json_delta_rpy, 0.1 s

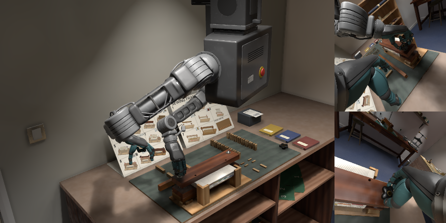R 179 193 169, 0 1 -100, -83 56 1, 33, tips 15 22 124, 24 70 125, 6 71 125, -10 43 56. L 362 245 201, 0 0 -100, 58 81 0, 87, tips 15 4 124, 23 -97 126, 6 -98 125, -10 -40 66. Base. Camera -661 1316 1059, 57 -72 -39, -80 -60 -6

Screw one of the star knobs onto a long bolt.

{"right": {"position": {"x": -0.3, "y": 1.0, "z": -0.1}, "rotation": {"roll": 0.0, "pitch": 0.1, "yaw": -11.2}, "grip": 0.19}}
